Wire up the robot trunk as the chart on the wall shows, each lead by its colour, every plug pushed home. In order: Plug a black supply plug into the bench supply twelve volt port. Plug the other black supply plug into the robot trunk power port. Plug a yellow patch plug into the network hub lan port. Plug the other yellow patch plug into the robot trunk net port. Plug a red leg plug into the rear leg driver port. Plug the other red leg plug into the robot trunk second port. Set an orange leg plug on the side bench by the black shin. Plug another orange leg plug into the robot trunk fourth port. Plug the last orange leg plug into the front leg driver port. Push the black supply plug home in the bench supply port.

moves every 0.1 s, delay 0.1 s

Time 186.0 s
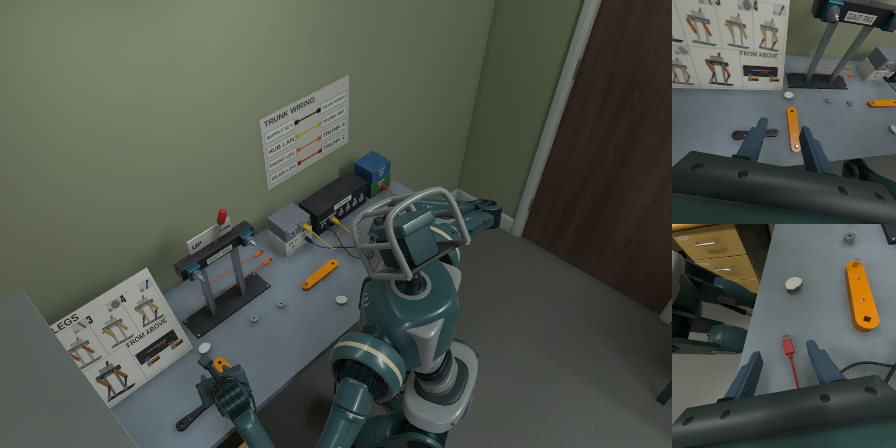C544 R528848555467571437411499546061e618800570 L420803424459564565586502552045e481823355

Re498498502
hold
hold
hold
R497505497499499500490e496493506
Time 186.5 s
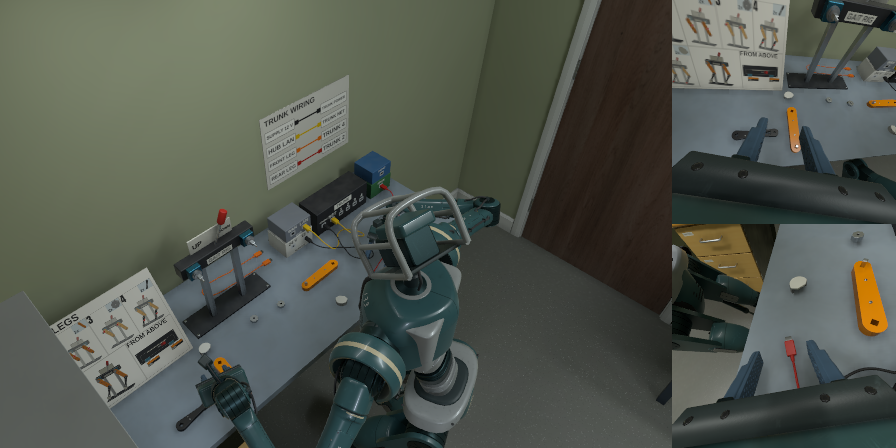C544 R528849555468571437411499545061e618800570 L420803424459564565586502552045e481823355

R494512494499499500476e491485512
R493516493e488483514
R492517493500500499484e487487514
R494515495e488489512
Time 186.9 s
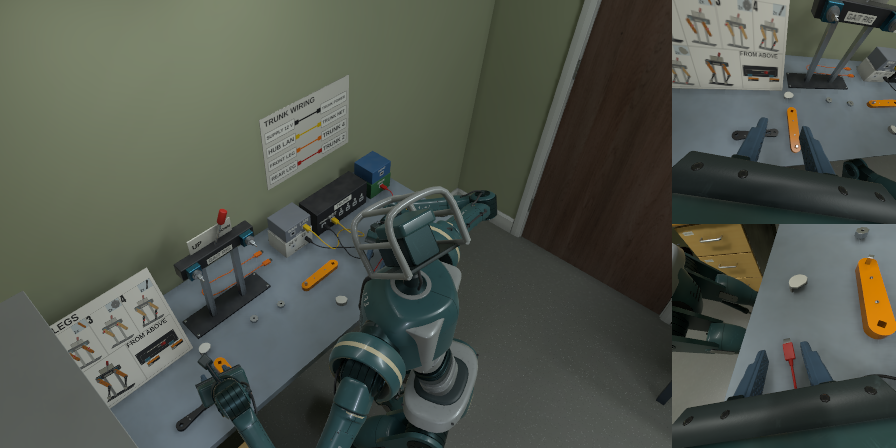C544 R526854553469570436410500544036e613794576 L420803424459564565586502552045e481823355

R497512497500500500497
R499509499
R500508500
hold
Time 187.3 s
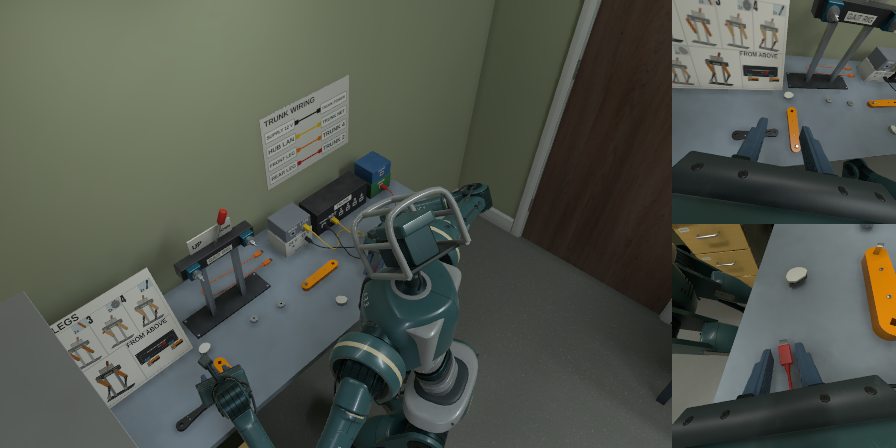C544 R524859551469570436410501544031e610792579 L420803424459564565586502552045e481823355

hold
R500502500500500500469
hold
hold
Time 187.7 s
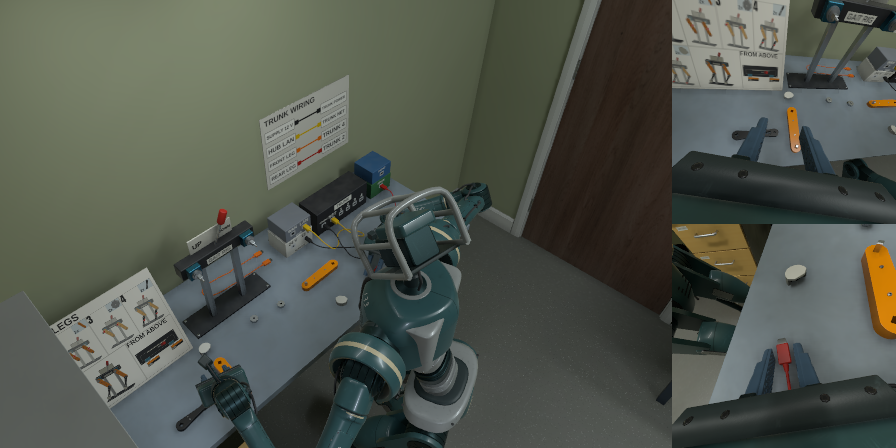C544 R524860552468570436410499544018e610791579 L420803424459564565586502552045e481823355

hold
hold
hold
R502493499e501494500
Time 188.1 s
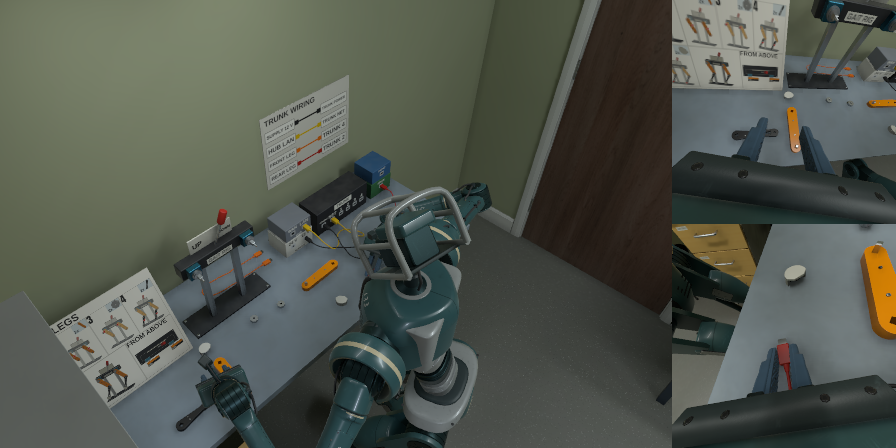C544 R524860552468570436410499544016e610792579 L420803424459564565586502552045e481823355

R501483500500501499500e505493497
R501473505499505500500
R503466510499510500500
R505464515498515500500
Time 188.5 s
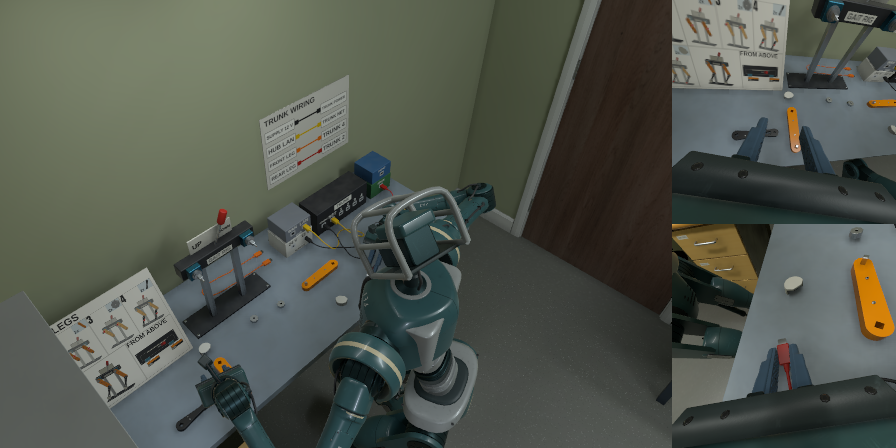C544 R525849554464570438414500551016e616790574 L420803424459564565586502552045e481823355

R505464518498518499500
R505465520498519499500e521508475
R505467521498519500500
R504470522499519500500
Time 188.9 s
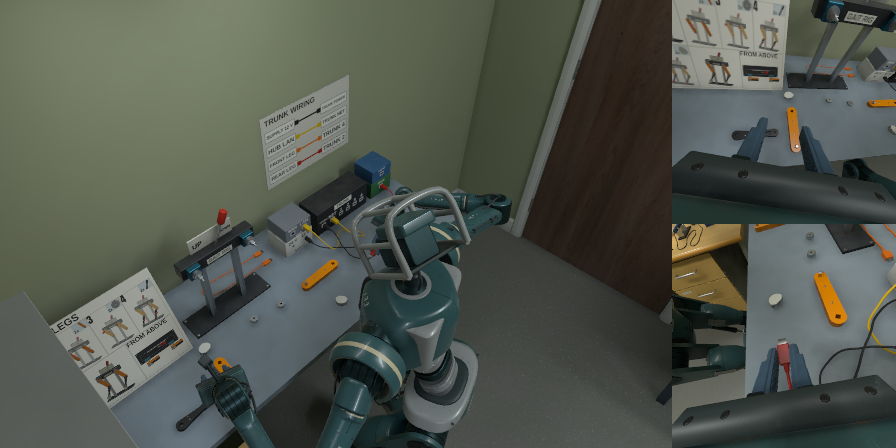C544 R528834562448569449431503573016e626793563 L420803424459564565586502552045e481823355

R503473522499519500500
R502477523499519500500
R500482525500519500500
R498487528500520500500
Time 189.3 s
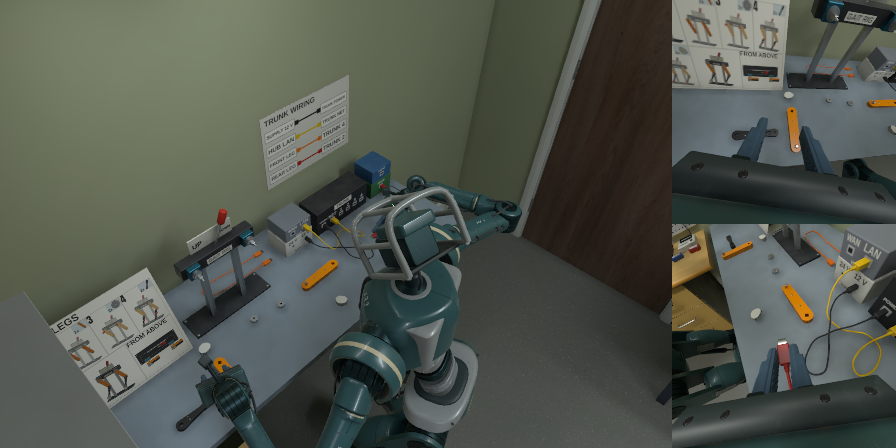C544 R529823572436568465455504589016e630793557 L420803424459564565586502552045e481823355

R497491530501520500500e503500495
R496493530501519500500
R496494529501519500500
R496497529501519499500
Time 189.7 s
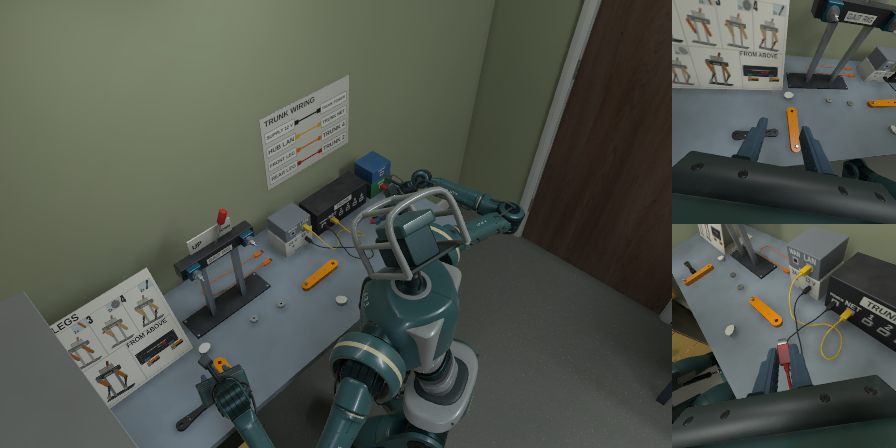C544 R527820585429569485483503598016e631791556 L420803424459564565586502552045e481823355

R495501528501520499500
R494507527501520500500
R493512526501519500500e497495505
R492517526501519499500
